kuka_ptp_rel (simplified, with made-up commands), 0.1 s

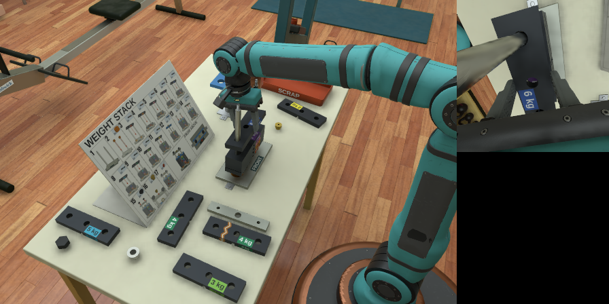R joints -33 -1 107 -2 85 79, 518 285 156, -14 -13 -98, 71 68 -19, 55. Base. Camera -282 629 914, 67 -24 -71, -34 -94 0

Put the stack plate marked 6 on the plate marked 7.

PTP_REL {A1 0.06, A2 -0.34, A3 0.28, A4 0.12, A5 -0.80, A6 -0.06}
GRIP(47.9)
